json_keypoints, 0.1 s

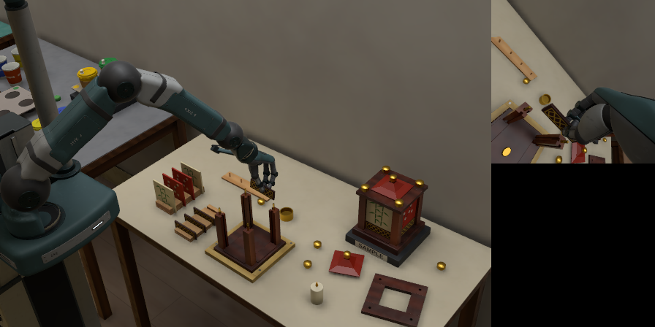R 310 580 221, 18 -12 -98, 12 99 -10, 3, tips 15 37 125, 24 54 126, 7 55 125. Base. Camera 1262 -512 1361, -55 59 -59, 76 65 -7
{"arm": {"points": [288.5, 594.0, 337.9, 308.7, 568.5, 221.9, 311.5, 590.9, 219.7], "thumb": [14.8, 37.3, 124.5], "index": [23.7, 54.5, 125.9], "middle": [6.7, 55.4, 125.1]}, "base": [0.0, 0.0, 0.000]}

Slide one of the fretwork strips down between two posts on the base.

{"arm": {"points": [284.1, 553.3, 341.4, 303.8, 518.9, 227.7, 305.7, 538.4, 223.9], "thumb": [15.9, 41.5, 123.3], "index": [23.2, 51.7, 125.1], "middle": [6.5, 53.7, 124.3]}, "base": [-0.2, 0.0, 0.000]}
